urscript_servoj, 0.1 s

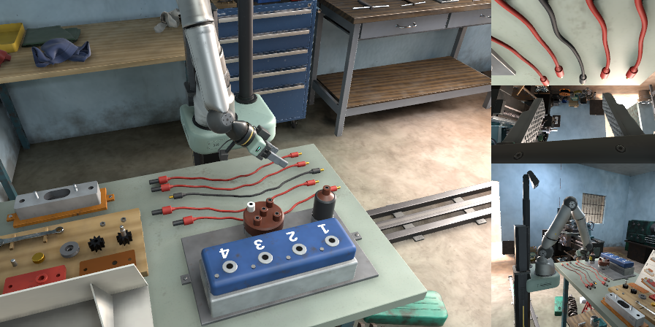R joints 35 20 28 138 61 46 28, 386 112 105, 8 74 -67, -100 2 -10, 70. Torso joints 527. Base. Camera 1272 -255 819, -76 23 -61, 29 96 -1
servoj([0.6091, 0.3479, 0.4928, 2.4119, 1.0687, 0.7974, 0.4871])
rq_move(93)
set_torso([0.527])
set_base([0.000, 0.000, 0.0000])

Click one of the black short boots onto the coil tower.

servoj([0.5600, 0.3741, 0.5216, 2.4302, 1.1335, 0.7706, 0.5407])
